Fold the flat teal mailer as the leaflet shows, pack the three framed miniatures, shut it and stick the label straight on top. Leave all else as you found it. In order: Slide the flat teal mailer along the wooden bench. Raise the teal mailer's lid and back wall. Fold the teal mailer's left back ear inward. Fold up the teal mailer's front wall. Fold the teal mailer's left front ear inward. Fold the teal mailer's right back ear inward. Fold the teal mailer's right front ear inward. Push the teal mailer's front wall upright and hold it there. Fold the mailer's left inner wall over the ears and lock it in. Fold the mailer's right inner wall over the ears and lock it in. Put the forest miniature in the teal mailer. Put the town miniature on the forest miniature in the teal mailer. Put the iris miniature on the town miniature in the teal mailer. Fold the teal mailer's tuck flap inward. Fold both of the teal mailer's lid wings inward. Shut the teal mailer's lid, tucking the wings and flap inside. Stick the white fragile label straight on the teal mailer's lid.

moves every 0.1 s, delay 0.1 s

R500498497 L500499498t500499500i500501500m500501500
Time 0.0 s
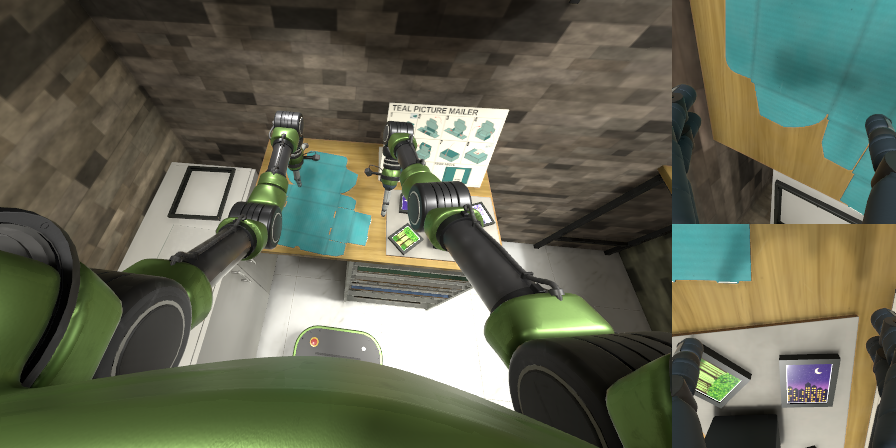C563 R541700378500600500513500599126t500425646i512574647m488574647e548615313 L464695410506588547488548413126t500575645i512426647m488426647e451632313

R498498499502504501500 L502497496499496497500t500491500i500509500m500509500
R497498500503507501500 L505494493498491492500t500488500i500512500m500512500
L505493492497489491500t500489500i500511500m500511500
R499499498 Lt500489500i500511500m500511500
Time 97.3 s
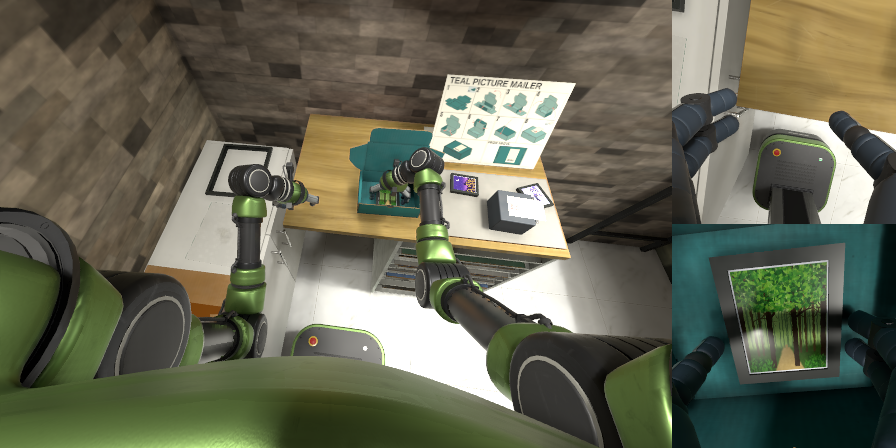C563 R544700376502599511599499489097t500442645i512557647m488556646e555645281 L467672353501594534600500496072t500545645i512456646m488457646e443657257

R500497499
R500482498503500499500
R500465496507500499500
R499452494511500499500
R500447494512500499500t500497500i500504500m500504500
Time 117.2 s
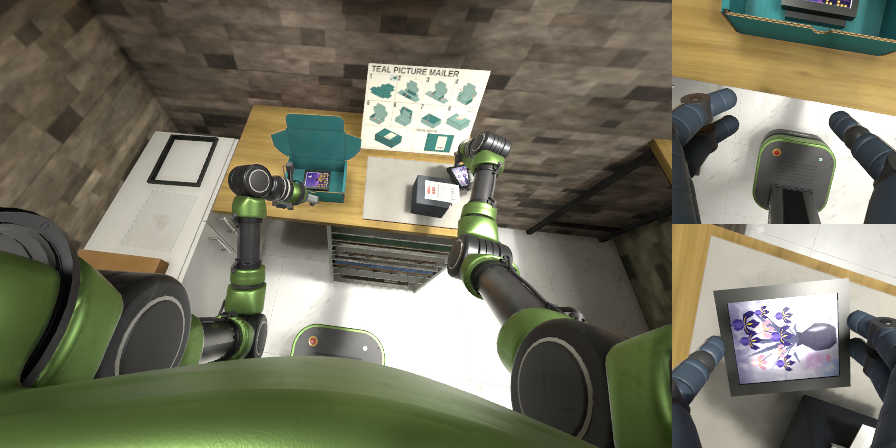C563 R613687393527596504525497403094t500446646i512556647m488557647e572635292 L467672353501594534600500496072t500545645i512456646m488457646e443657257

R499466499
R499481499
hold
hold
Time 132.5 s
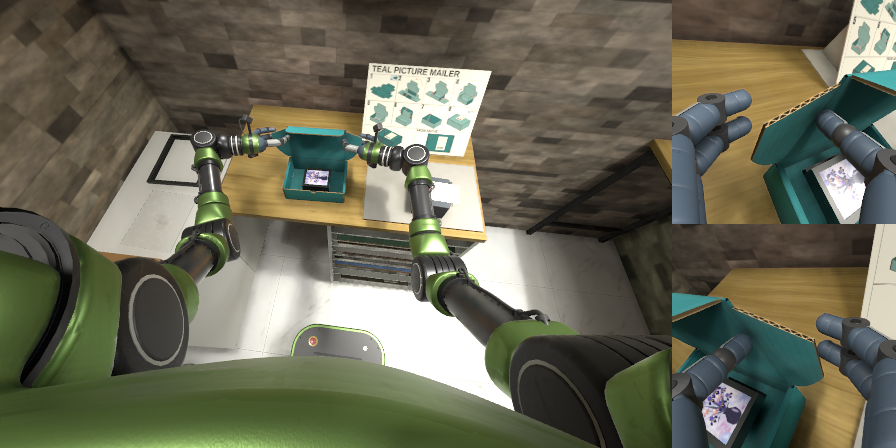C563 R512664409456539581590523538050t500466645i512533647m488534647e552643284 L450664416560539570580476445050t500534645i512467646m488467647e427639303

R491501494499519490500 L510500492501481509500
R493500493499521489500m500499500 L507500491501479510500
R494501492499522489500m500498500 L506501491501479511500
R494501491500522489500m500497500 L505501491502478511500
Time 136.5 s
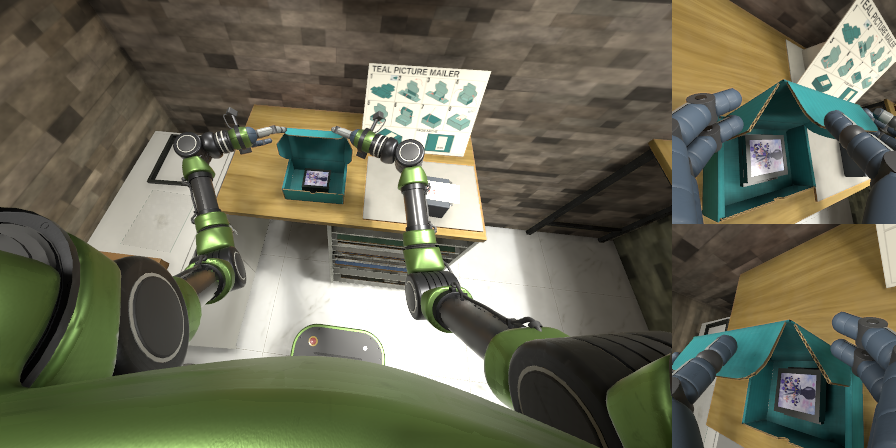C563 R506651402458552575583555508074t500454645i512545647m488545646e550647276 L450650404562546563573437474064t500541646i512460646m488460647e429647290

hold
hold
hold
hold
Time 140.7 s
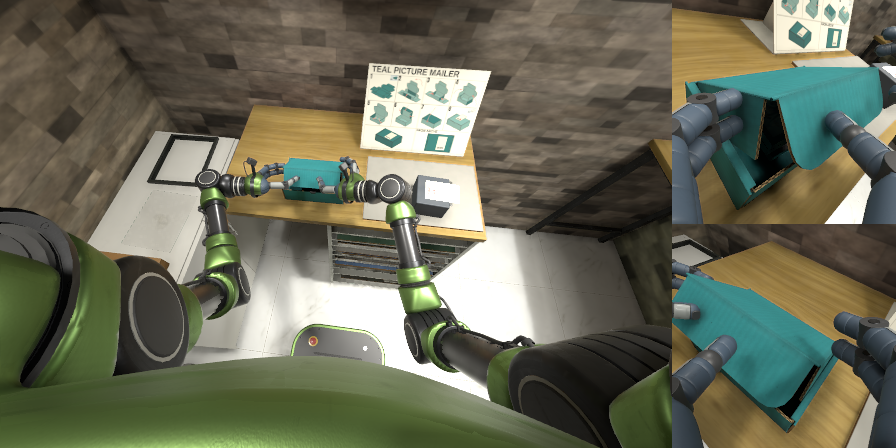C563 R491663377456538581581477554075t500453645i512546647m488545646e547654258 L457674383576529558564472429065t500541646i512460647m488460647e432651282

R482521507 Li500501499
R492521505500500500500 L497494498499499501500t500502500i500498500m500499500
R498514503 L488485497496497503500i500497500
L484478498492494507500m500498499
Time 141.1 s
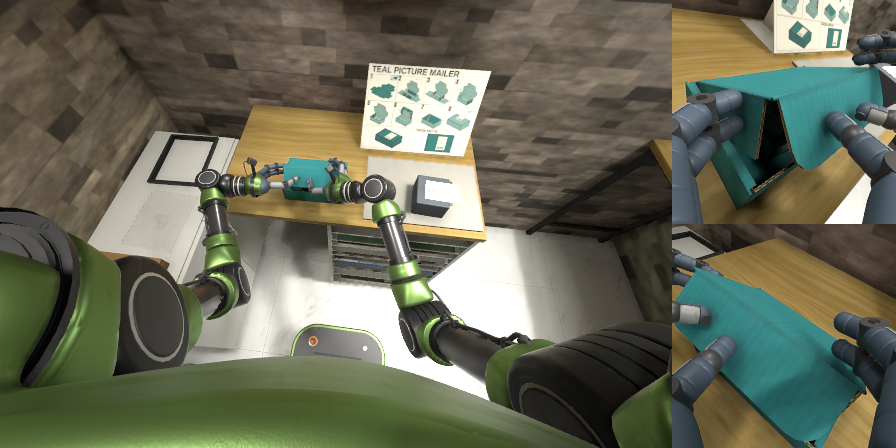C563 R486668379456539581580476555075t500453645i512546647m488545646e546654260 L457673383576530558565471429065t500542646i512460646m488460647e432651282

L487476502489491510500t500502500m500498500
L492478506486489512500t500501500m500498500
Rt500499500m500500501 L496479509485488513500
L498480511484488514500
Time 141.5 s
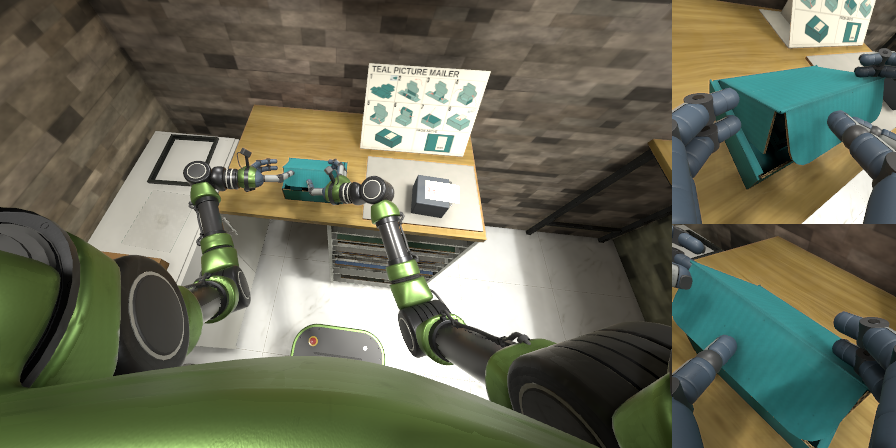C563 R485670380456539581580476555076t500453645i512546647m488546646e546653261 L452666384566546560575471440069t500544646i512458647m488458647e432652281

L500481512484488514500
R501500499 L504484515485488515500
L508489518485489514500
L514494522486490514500
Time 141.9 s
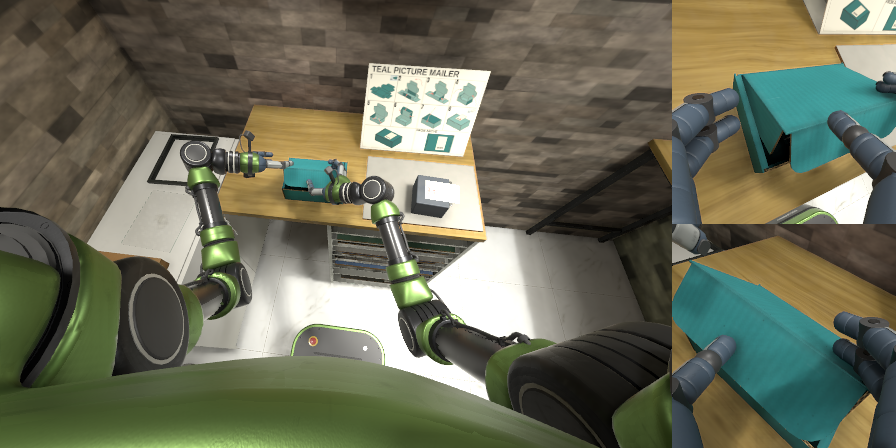C563 R485670380456539581580476555076t500453645i512546647m488547647e546653261 L451662388551564558585474454069t500544646i512457647m488458647e433651283

Rm500499500 L519500526486492514500
L526507530487493514500
L532513534487494514500
L538519538487495514500
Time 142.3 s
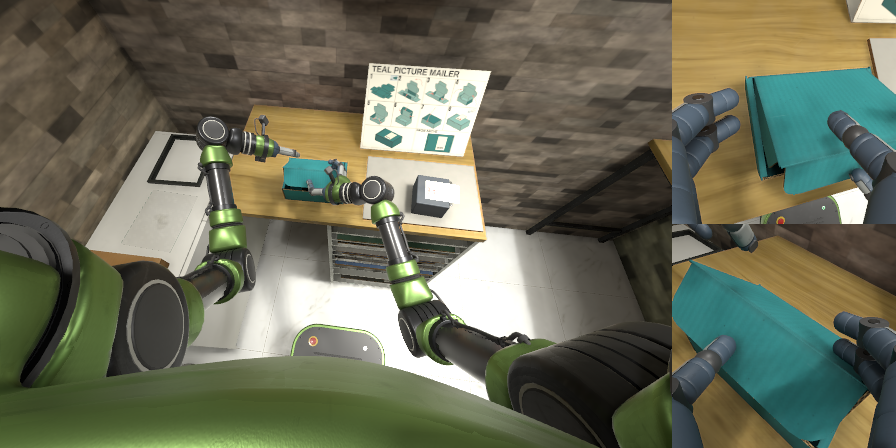C563 R485670379456539581580476555077t500453645i512546647m488547647e546653261 L456662396534579551592482466070t500544646i512457647m488457647e435647292

Rm500498500 L542523541487497514500
L543526542488498513500
L542528540489498512500
Rm500498499 L537531533491498510500
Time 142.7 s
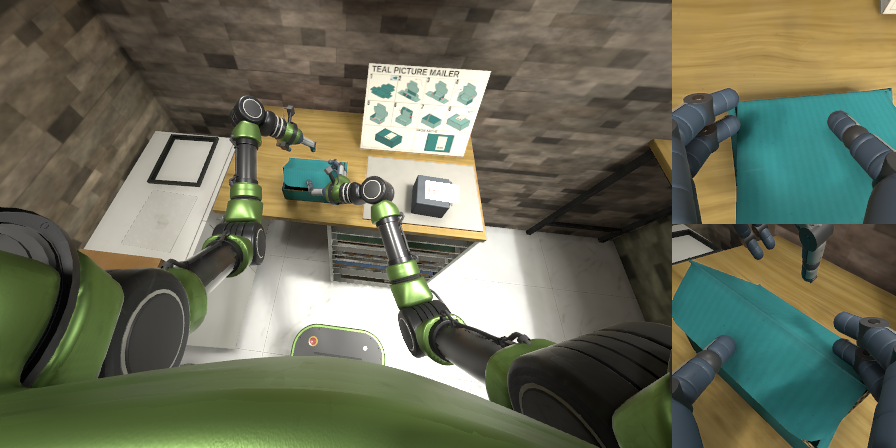C563 R485670379456539581580476555077t500452645i512546647m488546647e546653260 L468670409519590539596492472070t500544646i512457647m488457647e442638307

Rt500501500 L528535524493498508500
L518540514496499505500
Rm500499500 L508543505
L503537499
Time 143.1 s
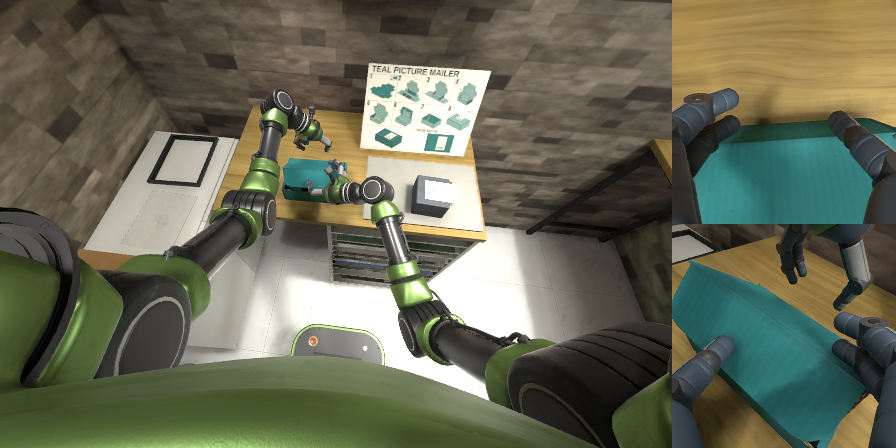C563 R485670379456539581580476555077t500452645i512546647m488546646e545653260 L478681418509595530597499475070t500544646i512457647m488457647e449627319

L500523497
hold
L500502499500500500500
hold
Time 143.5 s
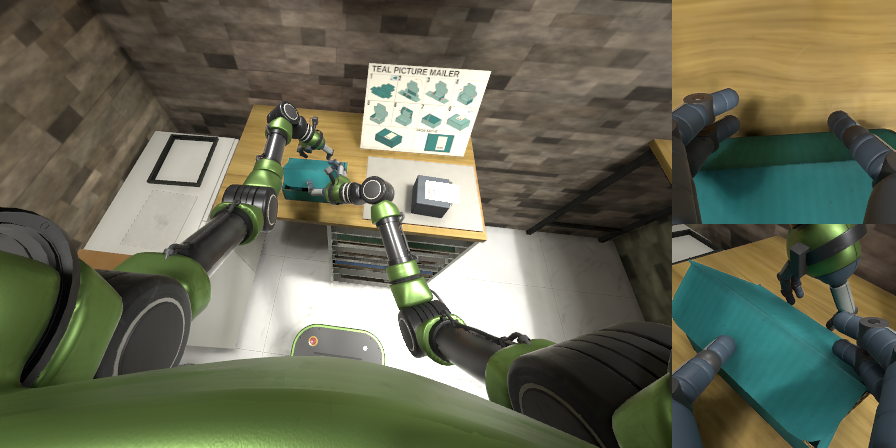C563 R485670379456539581580476555077t500452645i512546647m488546646e546653260 L479691418508595530597500475070t500544646i512457647m488457647e449625320

Rt500502501
hold
R501500499501501500500t500502500m500499501 L501499497
R501502501503503497500 L501499493
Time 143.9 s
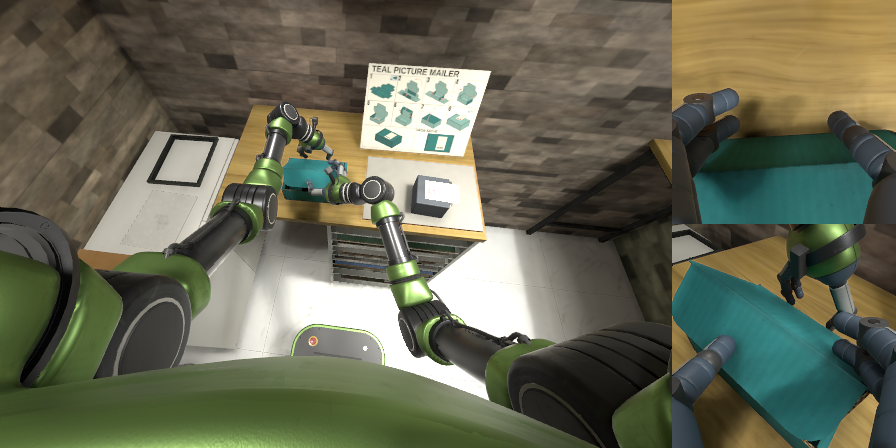C563 R485670379456539581580476555076t500453646i512546647m488546646e545653260 L479691419508595530597500475070t500544646i512457647m488457647e449625321

R500505503505505494500 L501499489
R500507504507507492500m500499500 L500499490
R500508503508509492500 L500499493
R501509502509511493500 L500499497500499500500
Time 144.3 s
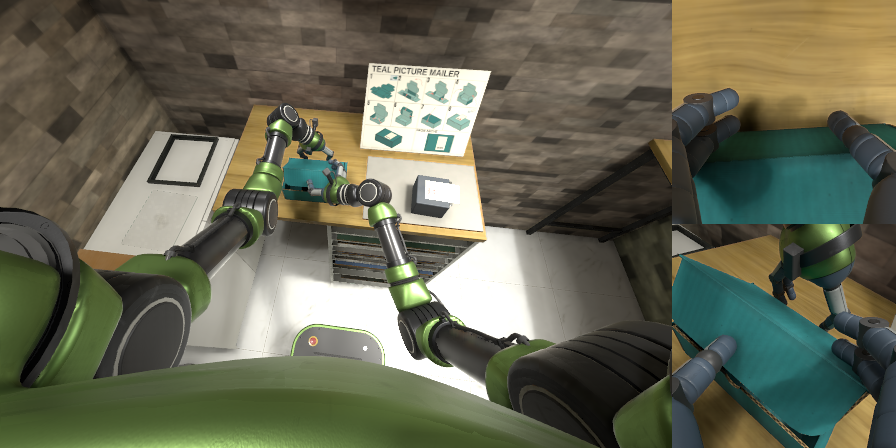C563 R485671380461537584581470551076t500453646i512546647m488546647e545654259 L479691416508595530597500475070t500544646i512457647m488457647e449628318

R501510501509513494500
R501511498508511496500
R500512495505509498500t500501500
R501514493503506499500
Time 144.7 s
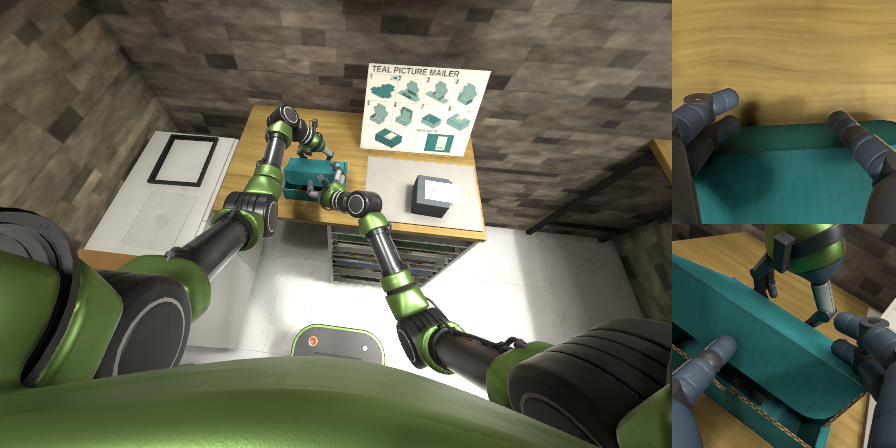C563 R486674381475531592584460537075t500453645i512546647m488545647e545655255 L479691416508595530597500476070t500544646i512457647m488457647e449628318

R500515492502504500500
R501515493501503500500
R501514493m500500499
R501510494
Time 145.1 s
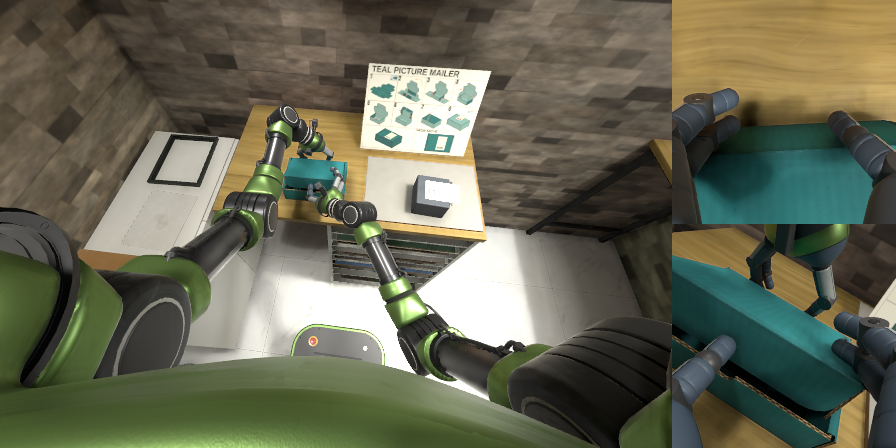C563 R486679379480529594585458531077t500452645i512546647m488546647e545655252 L479691416508595530597500476070t500544646i512457647m488457647e449628318

hold
Rm500499500
hold
hold
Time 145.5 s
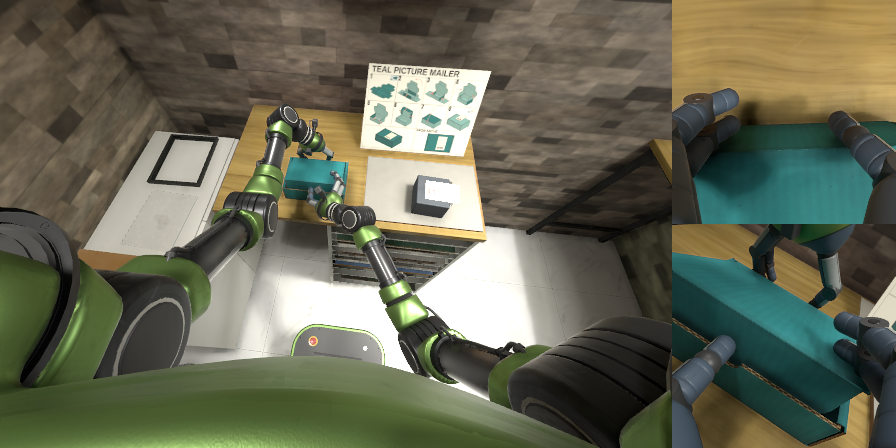C563 R486681378480529594585457531077t500452645i512546647m488547646e545655251 L479691416508595530597500476070t500544646i512457647m488458647e449628318

Rm500498500
R501500499t500502501 L500499498
Rt500503501 L500499497
hold
Rm500497500
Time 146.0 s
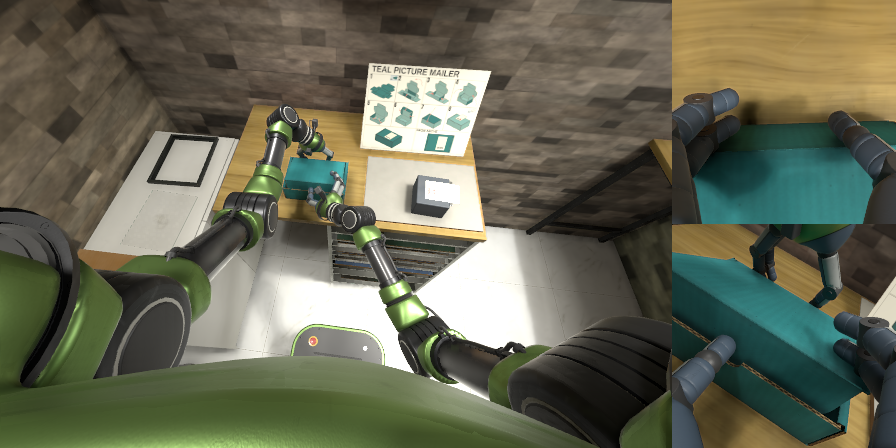C563 R486681378480529594585457531077t500452646i512546647m488547647e545655251 L479691416508595530597500476070t500544646i512457647m488458647e449628317

hold
Rt500503500i500498500 Lm500499500
Rt500506500i500495500m500495500
Rt500508499i500494500m500494500
R501500498498498502500t500507500i500496500
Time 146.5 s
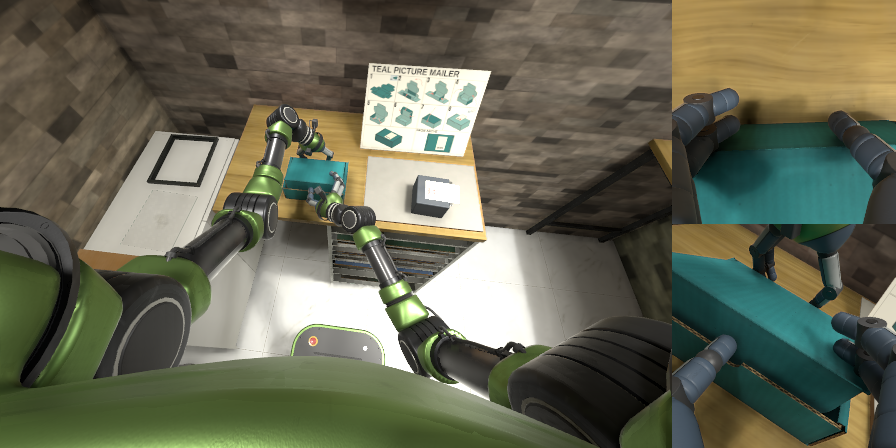C563 R486681378480529594585457531074t500454646i512542647m488547647e545655251 L479691416508595530597500476070t500544646i512457647m488457647e449629317

R501499496495492503500t500504500i500499500m500496500
R500500495493488503500t500501500i500502500m500497500
R499502494492487503500t500499500i500503500m500498500
R499507494494490502500 Lt500500499
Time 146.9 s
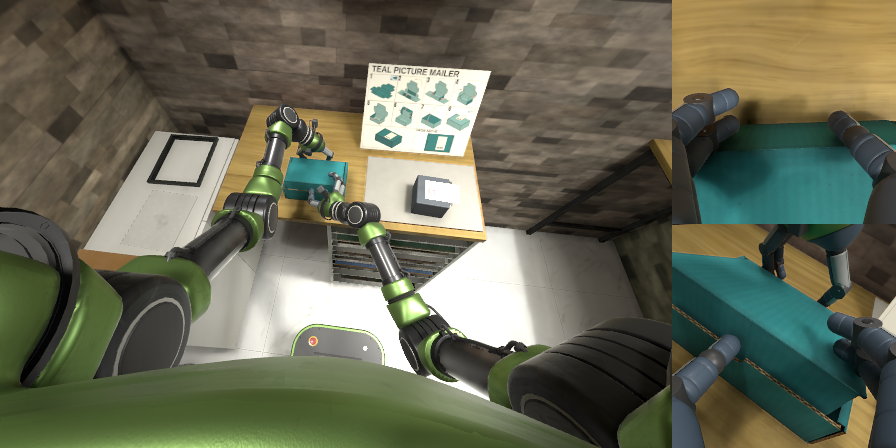C563 R485681377472533590583461540071t500456646i512542647m488547647e546655252 L479691416508595530597500476070t500544646i512457647m488457647e449629317

R499512494t500497500i500504500m500498500
R499514495499498500500
R498511497 Lt500501500
Rm500496500
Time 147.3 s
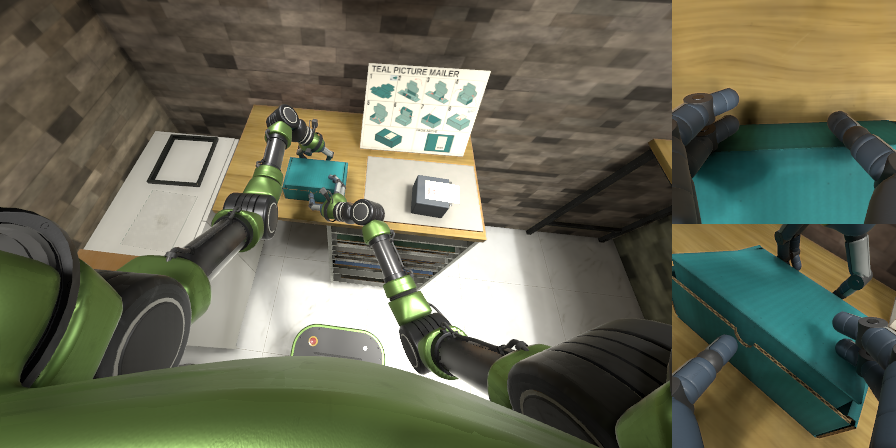C563 R485685375466536587580463547076t500454646i512546647m488549646e546655253 L479691416508595530597500476070t500544645i512457647m488457647e449629317

R499502499m500495500
hold
R500499499500500500500m500494501 Lt500501501
Rm500494501
Rm500493501
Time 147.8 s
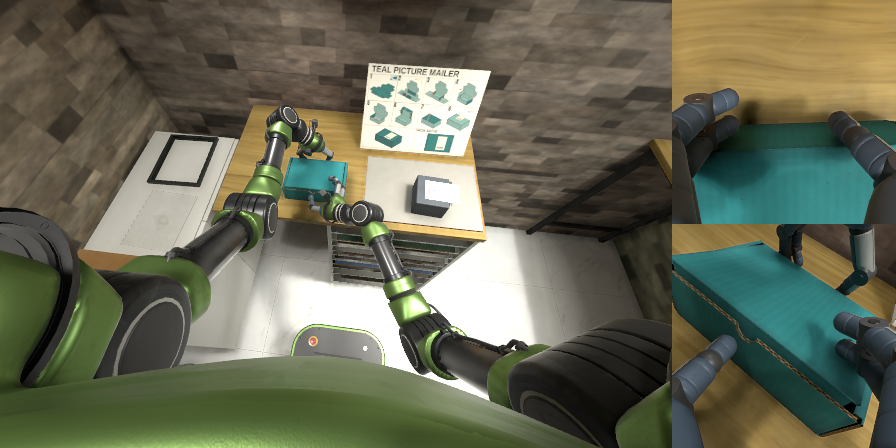C563 R485686375466537587580463547077t500453646i512546647m488548647e546655253 L479691416508595530597500476070t500544646i512457647m488457647e449629317

Rm500493500
hold
R500500499
R500504498m500494500
R499507498501501501500m500494500
R499510498m500494500
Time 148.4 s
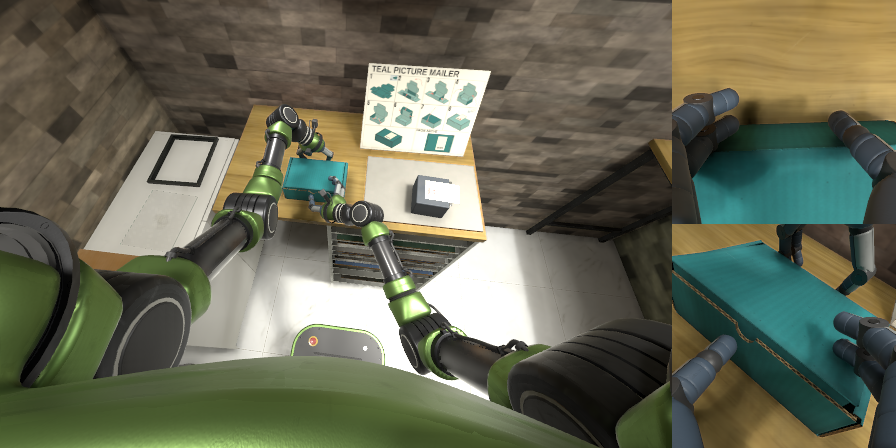C563 R485686375466536587580463547076t500453646i512546647m488546647e546655253 L479691416508595530597500476070t500544646i512457647m488457647e449629317

R500511498
R500508498 Lm500501500
hold
R500503498500501500500m500494500 L501499498t500500499
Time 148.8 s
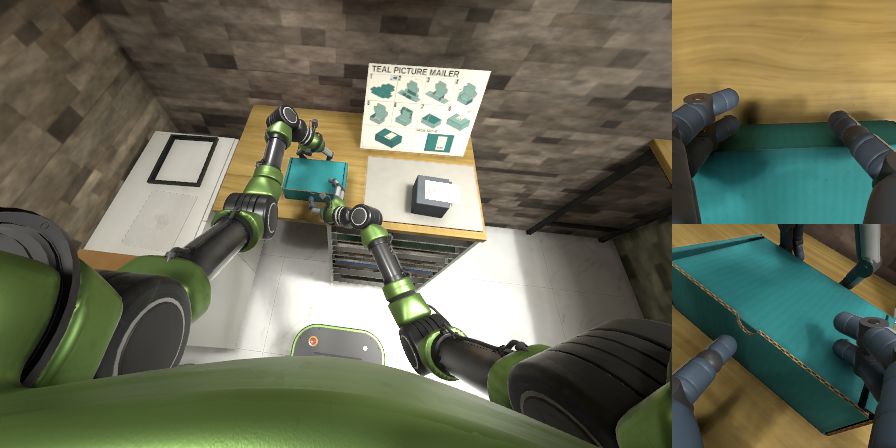C563 R485689375467535588581462546076t500453646i512546647m488546647e546655253 L479691416508595530597500476070t500544646i512457647m488457647e449629317

Rm500493500
hold
R501502498499500501500
Lt500501500
hold
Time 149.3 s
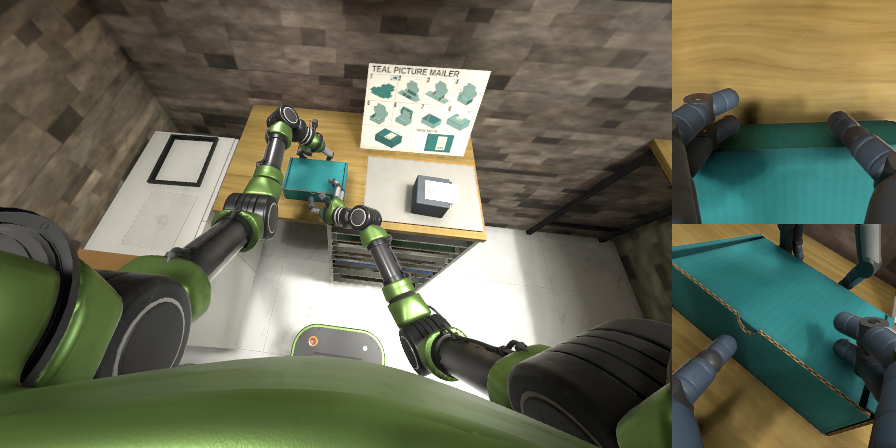C563 R485689375468535588581462545076t500453646i512546647m488547647e546655252 L479691416508595530597500476070t500544645i512457647m488457647e449629317

R500501498 L500498498
R500490498 L500483502
R501473498t500501500i500499500 L501462506t500498501i500502500m500502500
R508455499501499499500t500510500i500490500m500489500 L497447508499499496500t500489501i500510500m500510500
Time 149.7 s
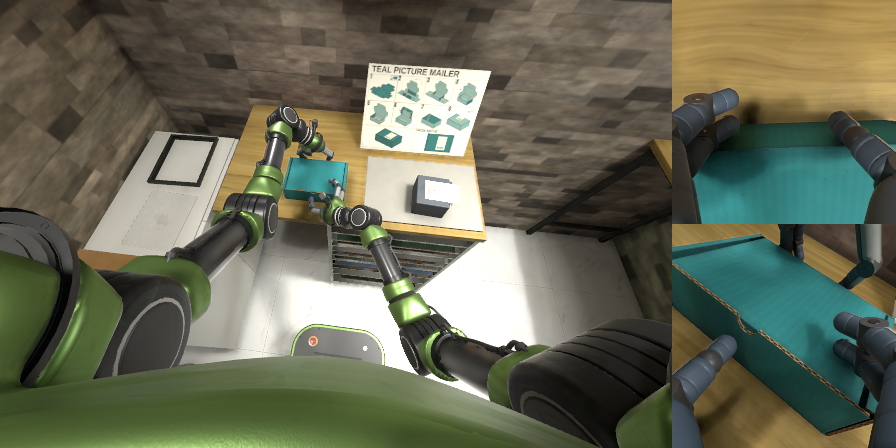C563 R485689375467535588581462545075t500453646i512546647m488546647e546655252 L479690415508595530597500476070t500544645i512457647m488457647e449629317

R519444499503496497500t500512500i500488500m500488500 L491445503498497490500t500488500i500512500m500512500
R534446498506493494500t500512500i500488500m500488500 L484456497496495484500t500488500i500512500m500512500
R548454498509490491500t500512500i500488500m500488500 L479470491495494479500t500492498i500506499m500506499
R557467498511488488500t500512500i500488500m500489500 L477483487494494477500t500499500i500501500m500501500
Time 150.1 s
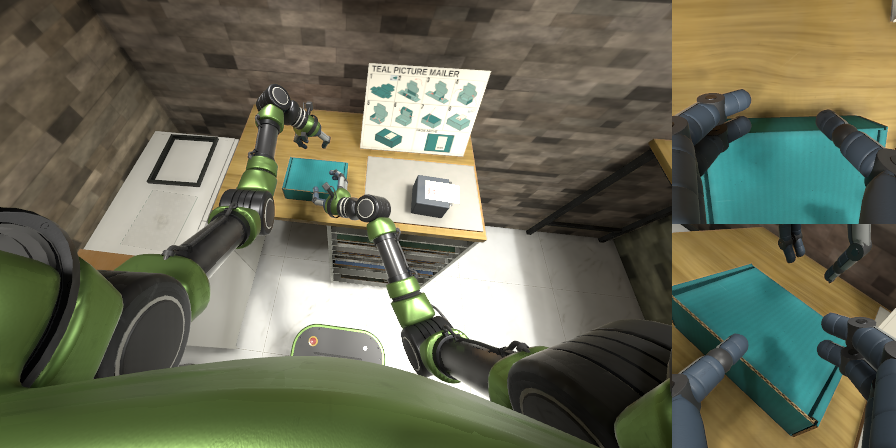C563 R490674375465534587578459547052t500464646i512535647m488532647e547656251 L477674417515595528597491479048t500533646i512468647m488468647e446627319

R563478498512486487500t500511500i500489500m500495500 L476490485495494476500t500495499i500504499m500504499
R565487497513486487500t500506500i500494500m500496500 L476494483495494477500t500487497i500510498m500511498
R565493497513486488500t500502499i500498499 L477496483495493477500t500499500i500501500m500501500
R564496496512487488500t500501500i500498500 L477496482494493477500t500504501i500498501m500498501
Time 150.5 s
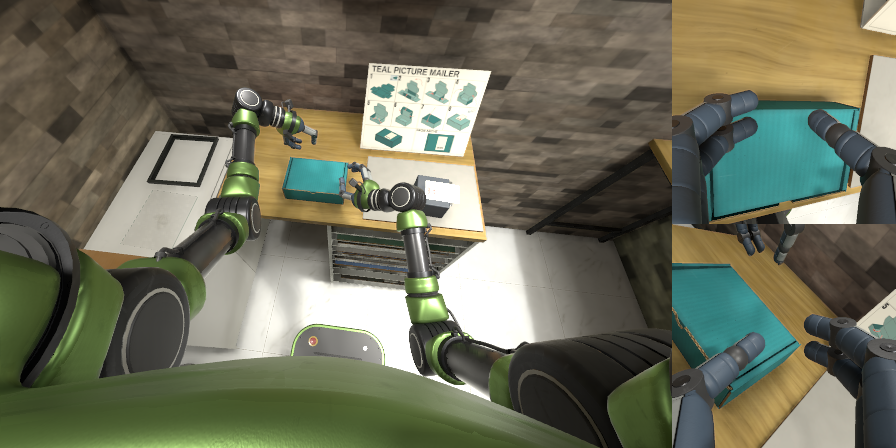C563 R511664374455527585562441552029t500477646i512523647m488522647e552656250 L469669412540588524592462488030t500522644i512476645m488476645e437632314

R563498496512487488500 L477497481494493476500t500507502
R562500496511487488500 L476497481495493476500
R562501496511487488500 L476497481495493477500
R562501495511487489500 L481497485496495482500
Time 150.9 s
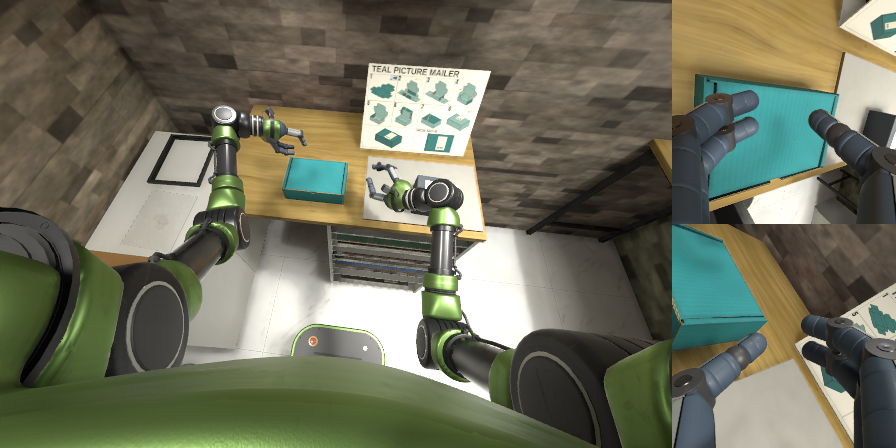C563 R529664373447523582547428551027t500478646i512522647m488521647e554655252 L463668408558578522581441497039t500529645i512472646m488472647e432635310

R562501494511487489500 L489498490
R561502494511487489500 L496499495499499495500
R561502494511488489500
R561502493511488489500
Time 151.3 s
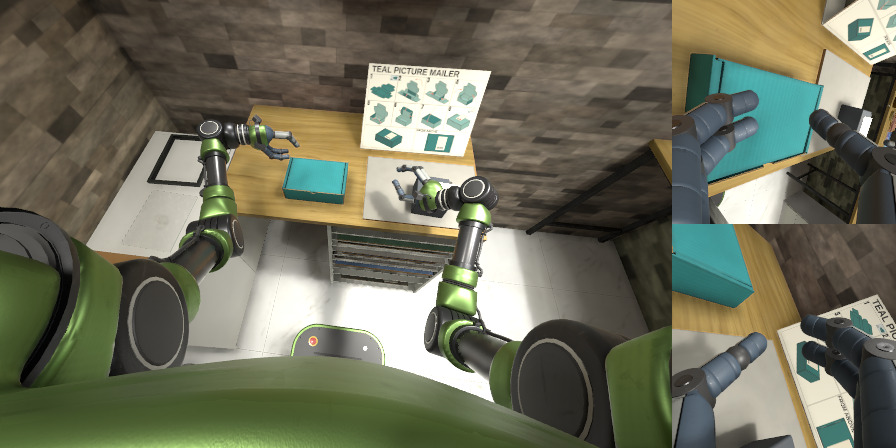C563 R549664371438521576530417547026t500478646i512521647m488521647e560654257 L458667404569569522570429503040t500529645i512472647m488472647e428637307

R561501492511488489500 L501499499
R561501492511487488500
R560501492511487488500
R560501491511487489500
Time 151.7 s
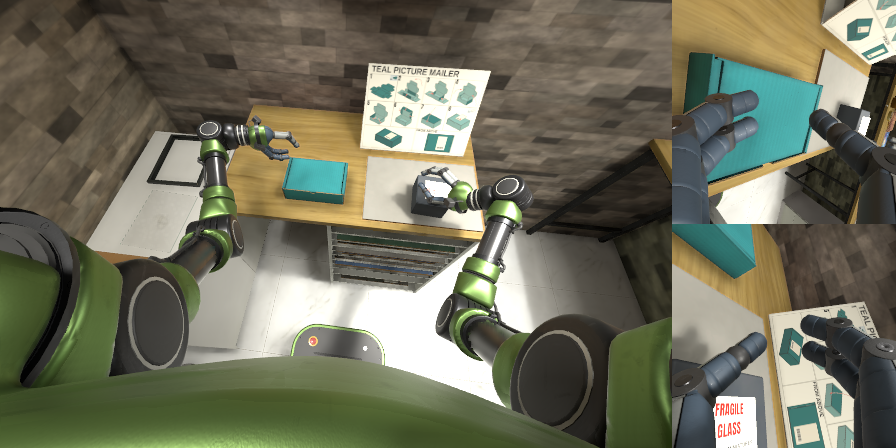C563 R569665369430520569513409539026t500478646i512521647m488521647e568651263 L458668404569569522570429503040t500529645i512472647m488472647e428637307

R560501490510488489500
R560502490510488489500
R560502490510487488500
R560501489511487488500
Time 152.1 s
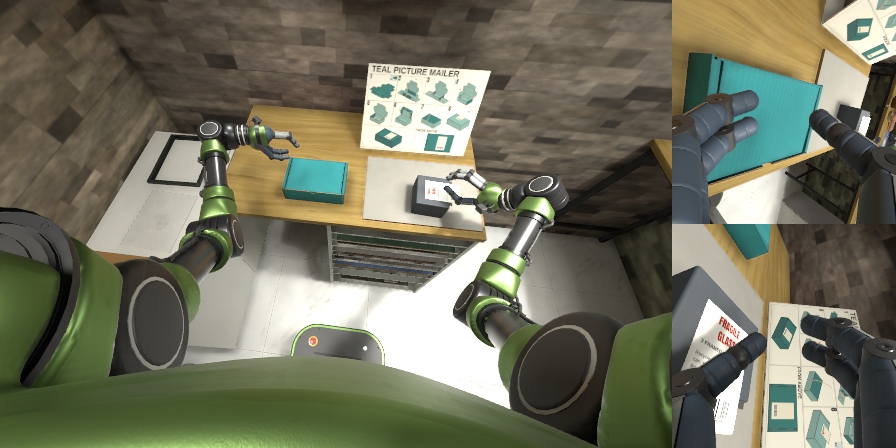C563 R588666366423521561496404529026t500478646i512521647m488521647e578647269 L458668404569569522570429503040t500529645i512472647m488472647e428637307

R560500489511487488500
R546500490508490491500
R528500493505494494500
hold
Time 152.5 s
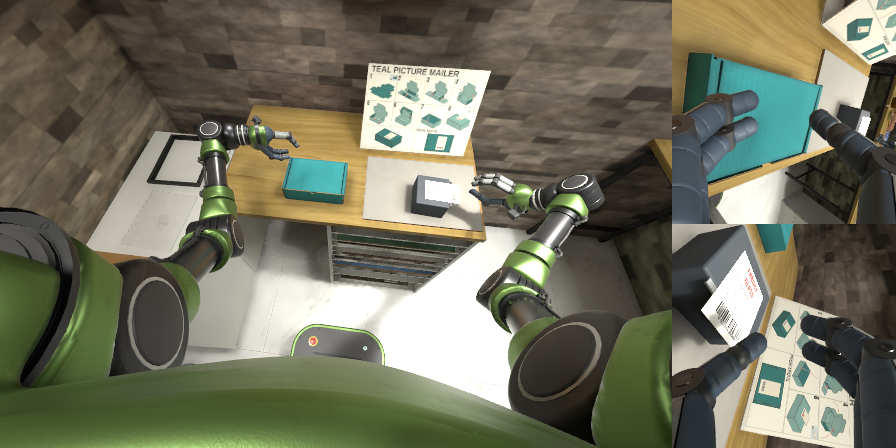C563 R607666362418525552481403516026t500478646i512521647m488521647e589640274 L458668404569569522570429503040t500529645i512472647m488472647e428637307

hold
hold
hold
hold
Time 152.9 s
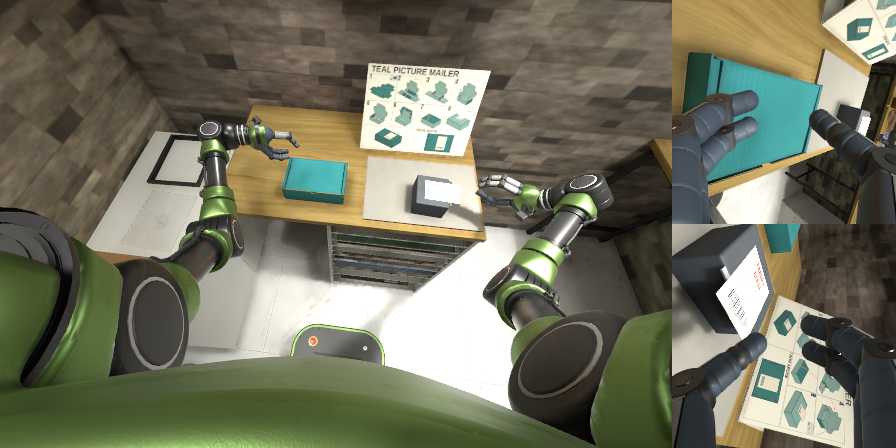C563 R610666361418526550478403513026t500478646i512521647m488521647e591639274 L458668404569569522570429503040t500529645i512472647m488472647e428637307

hold
R498499499 L499499499
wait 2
R498499499
hold
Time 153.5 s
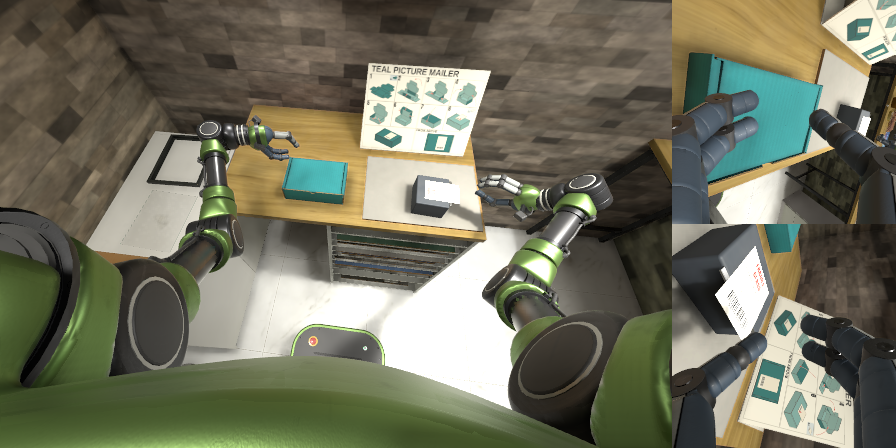C563 R610667361418526550478403513026t500478646i512521647m488521647e591639274 L458668404569569522570429503040t500529645i512472647m488472647e428637307

hold
hold
R498516499504500507500
R497532500508500513500
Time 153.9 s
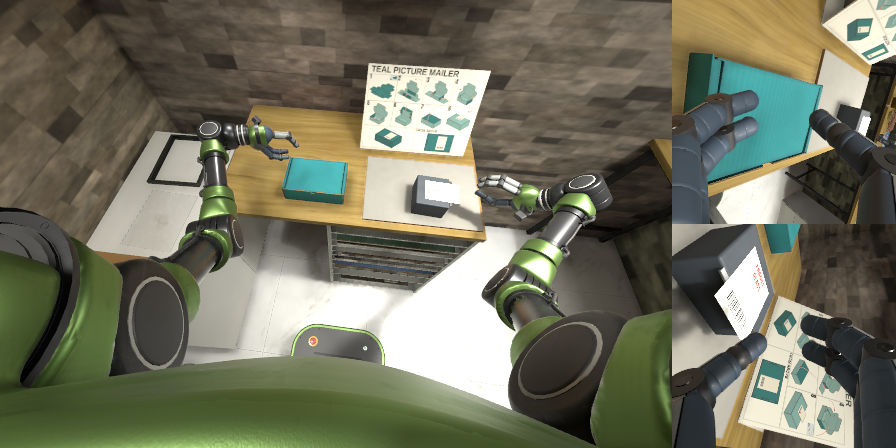C563 R609667362418526550478403513026t500478646i512521647m488521647e590639274 L458668404569569522570429503040t500529645i512472647m488472647e428637307

R495545501510501517500
R493546503510501517500t500503500i500497500m500497500
R487536506507501512500t500504499i500497499m500497499
R480522510505501507500t500503500i500497500m500497500
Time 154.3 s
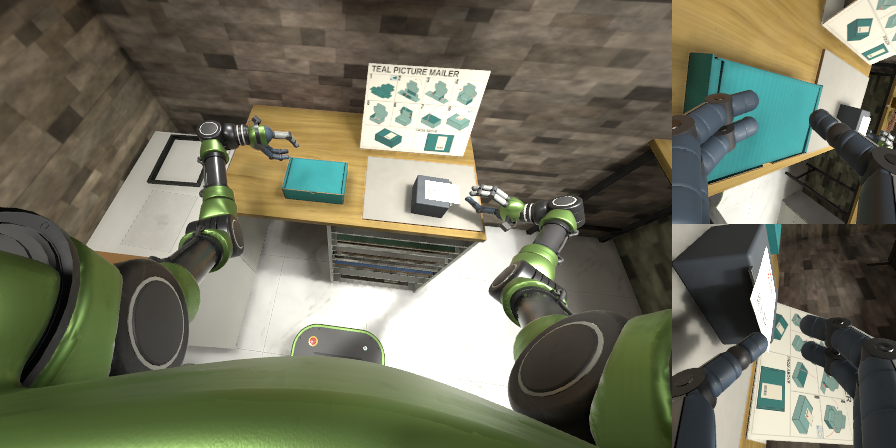C563 R607681363415503552498400502022t500480646i512519647m488519647e595635277 L458667404569569522570429503040t500529645i512472647m488472647e428637307

R475511512t500503499i500497499m500498499
R474504512t500499500i500501500m500501500
R482500509500500500500t500499500i500500501m500500501
R490499505i500500501m500500501
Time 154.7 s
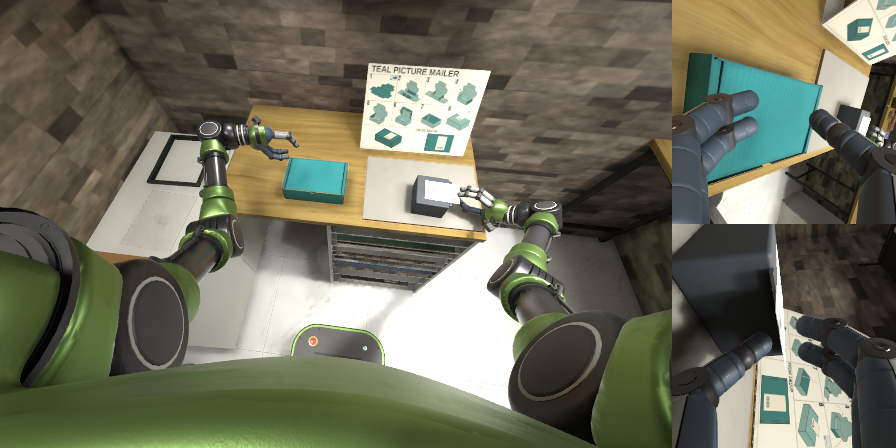C563 R601684367415500553500400500020t500481645i512518646m488518646e593636278 L458668404569569522570429503040t500529645i512472647m488472647e428637307

hold
Rt500503501i500495500m500496500
Rt500504500i500494499m500494499
Rt500505500i500494500m500494500
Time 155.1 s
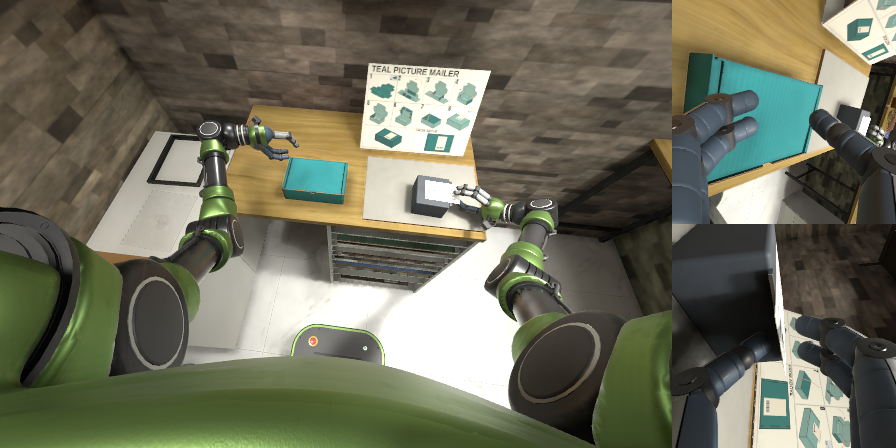C563 R599684368415500552500400500017t500482646i512516647m488517647e592636278 L458668404569569522570429503040t500529645i512472647m488472647e428637307

Rt500506500i500494500m500495500
Rt500505500i500495500m500495500
Rt500505500i500494500m500494500
Rt500505500i500494500m500495500
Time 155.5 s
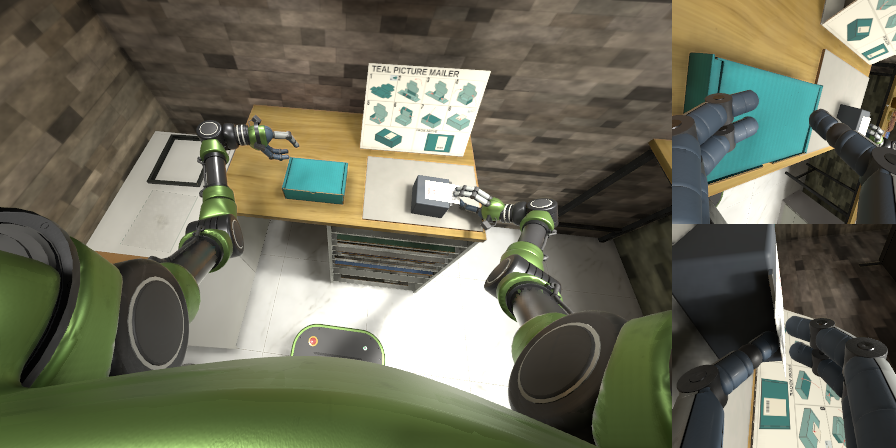C563 R599684368415500552500400500004t500488646i512509647m488510647e592636278 L458667404569569522570429503040t500529645i512472647m488472647e428637307

Rt500505500m500495500
R500497498t500502499i500497499m500498499
R505492497t500505497i500495497m500496498
R511485496t500508496i500493497m500494497
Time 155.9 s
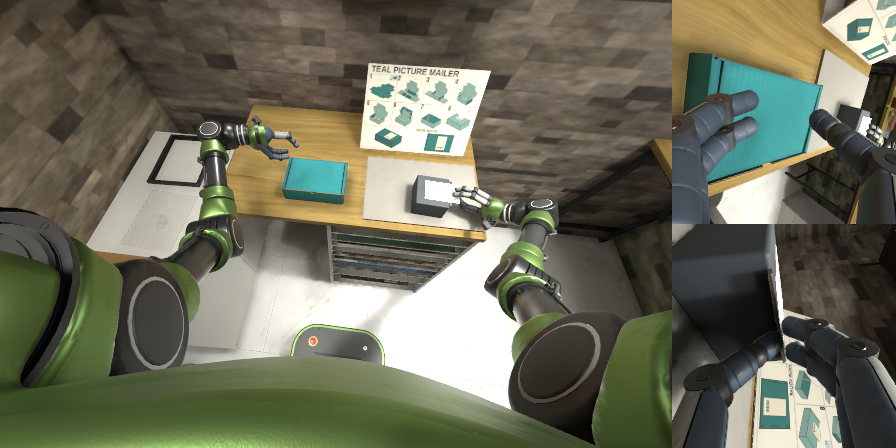C563 R599684368415500552500400500000t500490646i512506647m488507647e592636278 L458668404569569522570429503040t500529645i512472647m488472647e428637307

R518477495t500510495i500494497
R522470494m500494498
R521465495i500494497
R519464495m500494497
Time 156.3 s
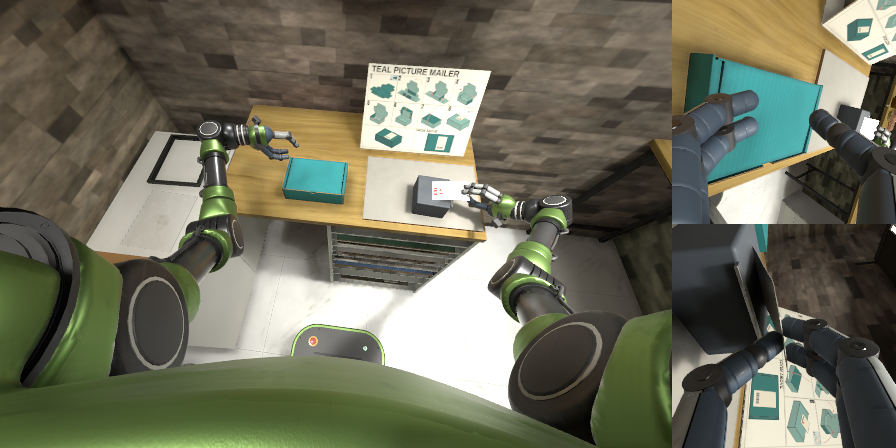C563 R605677366415500553500400500000t500492645i512505647m488506647e593636278 L458667404569569522570429503040t500529645i512472647m488472647e428637307

R513472496t500508497
hold
hold
hold
